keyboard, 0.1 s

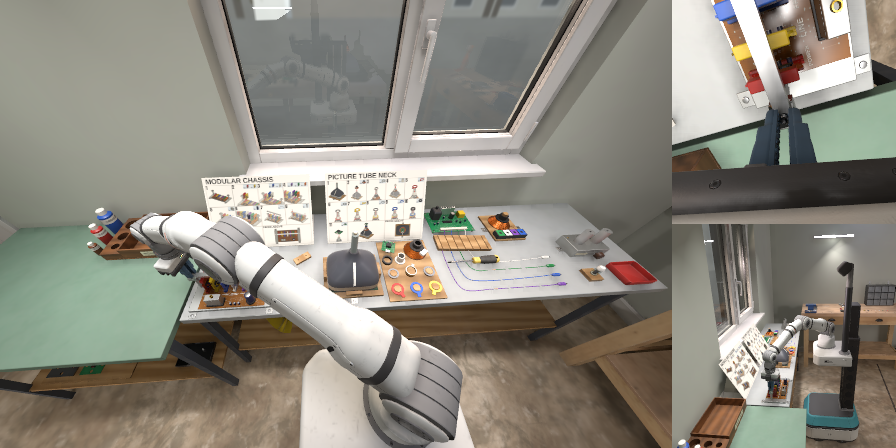R -497 668 409, -1 100 1, -15 1 -99, 8. Base. Camera 771, 0 72 69, 100 0 0

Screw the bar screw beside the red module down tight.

> q12 l1 z15
